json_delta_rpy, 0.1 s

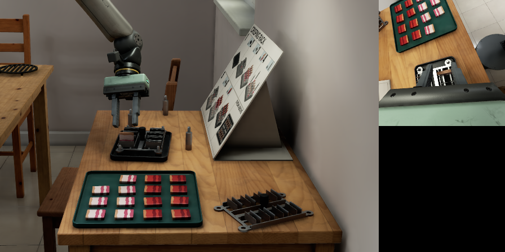R 524 118 91, -2 -62 -79, -96 23 -16, 41. Base. Camera 600 -1338 564, 6 95 -31, 100 -5 2

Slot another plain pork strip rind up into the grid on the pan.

{"arm": {"position": {"x": -2.1, "y": -8.9, "z": 1.1}, "rotation": {"roll": 2.8, "pitch": -2.3, "yaw": -1.8}}}
